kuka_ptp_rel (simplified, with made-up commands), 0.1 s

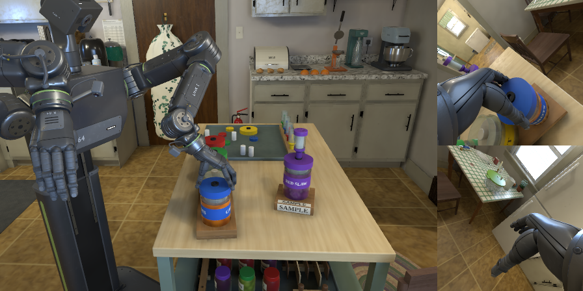R joints 156 54 -140 118 86 -81 88, 477 -309 1185, 0 0 -100, 79 -62 0, 81, tips 13 -10 103, 18 89 104, 3 90 105, -11 90 102, -24 88 86. L joints 117 15 -127 108 71 -71 122, 520 62 995, 0 -1 -100, -90 -44 0, 81, tips 15 9 104, 19 -89 104, 3 -87 105, -11 -83 102, -23 -83 88. Torso joints 746. Base. Camera 957 -577 1447, -51 77 -39, 84 54 -2

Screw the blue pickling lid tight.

L: PTP_REL {A1 0.03, A2 3.29, A3 -0.38, A4 1.48, A5 -3.28, A6 6.11, A7 -8.98}
L: GRIP(69.1)
